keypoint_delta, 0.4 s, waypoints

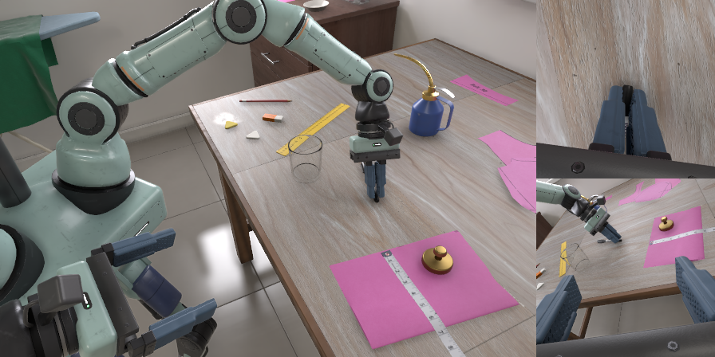R -133 363 271, 76 28 59, 53 27 -80, 94. L 184 575 620, 2 90 -43, -100 1 -3, 10. Camera 593, -6 64 77, 100 9 0

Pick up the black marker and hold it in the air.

R505500505522513467478493531 L500489497509499499490499500
